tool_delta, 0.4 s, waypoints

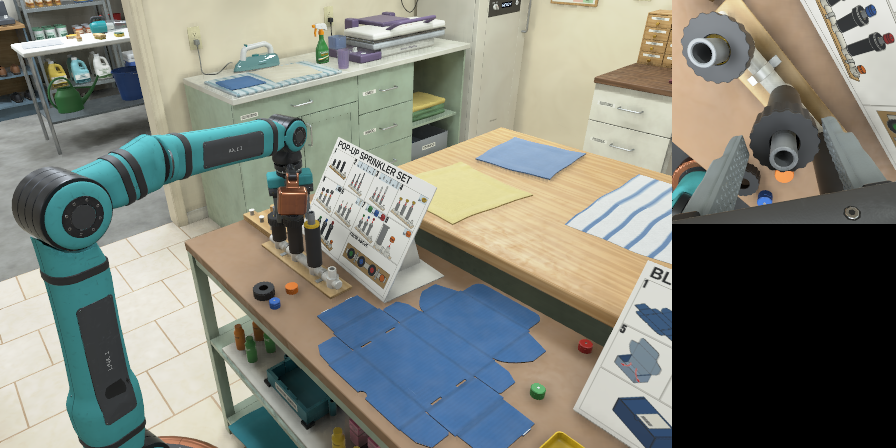R -141 651 1204, 0 100 0, 98 0 19, 62. Base. Camera 793, -2 49 87, 100 4 0

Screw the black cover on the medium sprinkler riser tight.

R500500502500500422500 B500500500
